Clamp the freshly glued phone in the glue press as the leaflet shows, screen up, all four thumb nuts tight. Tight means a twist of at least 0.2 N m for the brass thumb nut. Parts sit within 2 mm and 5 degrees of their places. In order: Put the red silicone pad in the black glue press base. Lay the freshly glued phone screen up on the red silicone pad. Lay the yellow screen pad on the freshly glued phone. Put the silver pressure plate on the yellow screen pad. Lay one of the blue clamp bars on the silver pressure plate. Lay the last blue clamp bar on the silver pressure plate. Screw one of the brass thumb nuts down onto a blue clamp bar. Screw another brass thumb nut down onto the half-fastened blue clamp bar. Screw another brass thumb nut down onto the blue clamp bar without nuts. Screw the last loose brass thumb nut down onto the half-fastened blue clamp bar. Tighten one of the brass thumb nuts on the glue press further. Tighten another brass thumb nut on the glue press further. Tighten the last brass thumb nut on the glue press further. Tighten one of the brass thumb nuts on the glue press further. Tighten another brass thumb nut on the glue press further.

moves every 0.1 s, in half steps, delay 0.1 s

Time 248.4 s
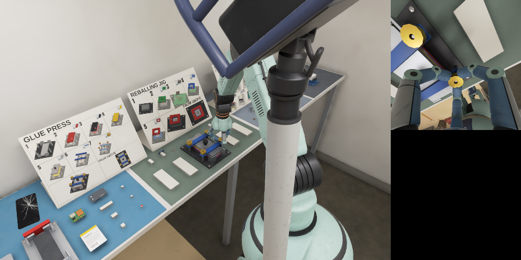C536 R531694491500600500592500462019t500482631i517501631m487511631e544563439

R500498500500546500500
R500498500500578500500i476502485
R498498499501560498500i475504486m513477483
R500498500501524498500i475507486m511474482
Ri475509487m510472482
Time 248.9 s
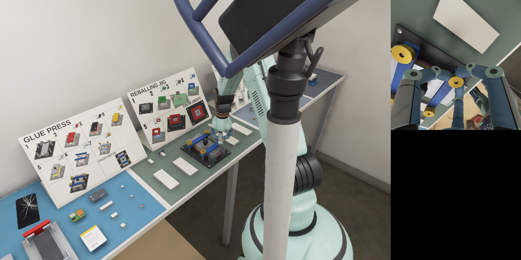C536 R531694491500600500572500431019t500482631i517498631m489515631e544563439

hold
Rt500510493i482507491m510477486
R496498495t500503498i495501498m505493497
Rt500499500i502500500m501500500
Rt500497500i503502500m498501500
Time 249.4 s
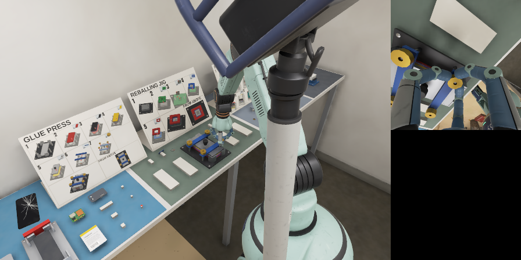C536 R532694491500600500571500429019t500482631i515497631m488515631e544564439

Rt500495500i504504500m496501500
Rt500493500i508509500m492501500
Rt500494501i506514501m490498501
Rt500498501i504514501m494497501
R500498500500496500500t500501501i499508501m497497501
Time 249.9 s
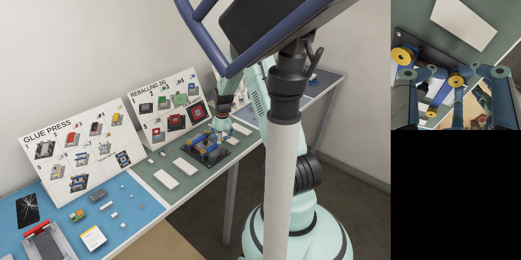C536 R531694491500600500570500429034t500474631i524505631m482516632e544563439

R500492500500472500500i498502501m499498501
R500486500500444500500
R500480500499416502500i498499500m500499500
R499476502499398502500i499500500
R497478505500388500500
